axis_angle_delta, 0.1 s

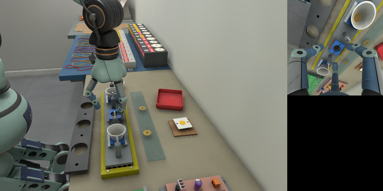R 290 -276 88, 0 -1 -100, 95 -30 0, 68, tips 0 -42 147, 36 21 147, -36 21 147. Base. Camera 142 -744 414, 41 75 -52, 88 -47 1

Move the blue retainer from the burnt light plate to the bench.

position: 0.0 0.0 -2.0; rotation: -0.61 -0.78 0.13 0.1; gripper: 6.8; thumb: 0.0 0.0 0.0; index: 0.0 0.0 0.0; middle: 0.0 0.0 0.0
base: 0.0 0.0 0.0
